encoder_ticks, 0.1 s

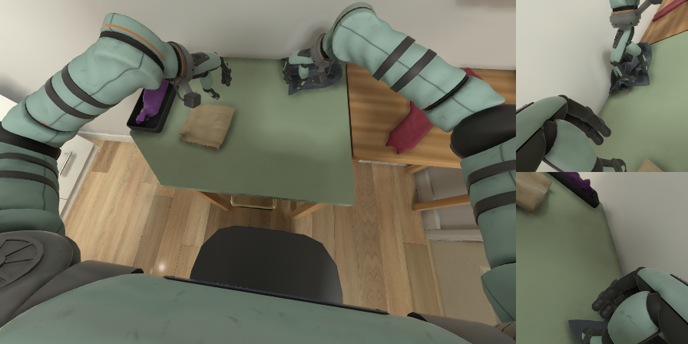R joints 81 39 -55 81 90 -66 18, 641 -26 800, 2 3 -100, 60 80 4, 21, tips 13 23 104, 17 56 105, 4 58 105. L joints 57 63 -29 129 77 -88 67, 528 155 875, 15 -8 -99, -88 44 -17, 28, tips 13 -19 104, 17 -60 105, 3 -60 105. Torso joints 127. Base. Camera 209 10 1202, 33 8 -94, 13 -99 -4
2973,2497,1424,2966,3072,1295,2255,21,13,23,104,17,56,105,4,58,105,2700,2769,1716,3520,2926,1047,2815,28,13,-19,104,17,-60,105,3,-60,105,127,0,0,2048

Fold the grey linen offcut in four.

2968,2486,1420,2947,3064,1303,2240,20,13,23,105,17,55,105,4,57,105,2700,2769,1716,3520,2926,1047,2815,29,13,-19,105,17,-60,106,3,-60,105,127,0,0,2048
